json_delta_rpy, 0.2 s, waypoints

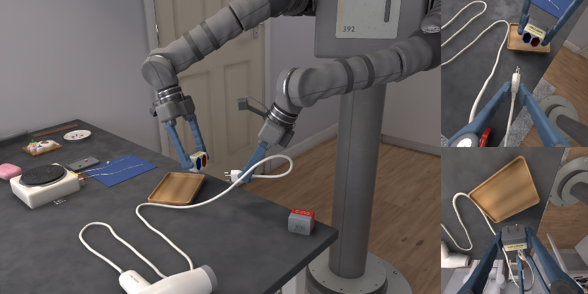R 609 -354 102, 13 38 -91, -98 20 -5, 48. L 624 -204 90, 8 -47 -88, -99 -9 -4, 15. Camera 1461 107 545, -84 -38 -39, -39 92 -5

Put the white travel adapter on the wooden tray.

{"right": {"position": {"x": 5.2, "y": -40.2, "z": -27.1}, "rotation": {"roll": -1.7, "pitch": 2.7, "yaw": 2.9}, "grip": 0.31}, "left": {"position": {"x": 3.6, "y": -19.4, "z": -33.9}, "rotation": {"roll": 0.1, "pitch": 4.5, "yaw": 18.1}, "grip": 0.00}}
